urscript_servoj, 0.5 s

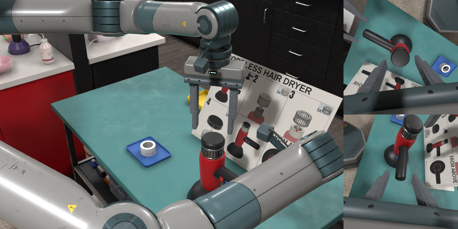R joints 64 44 -55 65 -75 88 -96, 703 -302 173, -3 64 -77, 93 30 21, 60. L joints 86 -9 -76 57 -101 100 -59, 662 -151 249, 0 0 -100, -83 56 0, 74. Torso joints 759. Base. Camera 344 -876 770, 24 81 -53, 95 -30 -3
servoj([1.1251, 0.7643, -0.9562, 1.1348, -1.3127, 1.5397, -1.6808]) # right
rq_move(136) # right
servoj([1.5078, -0.1638, -1.3193, 0.9947, -1.7700, 1.7537, -1.0343]) # left
rq_move(107) # left
set_torso([0.759])
set_base([0.000, 0.000, 0.0000])

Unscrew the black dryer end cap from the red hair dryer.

servoj([1.0604, 0.7213, -0.9732, 1.1605, -1.3464, 1.4512, -1.6675]) # right
servoj([1.4602, -0.1631, -1.3517, 0.9919, -1.7965, 1.7066, -1.0388]) # left
rq_move(109) # left
set_base([0.000, 0.000, 0.0001])
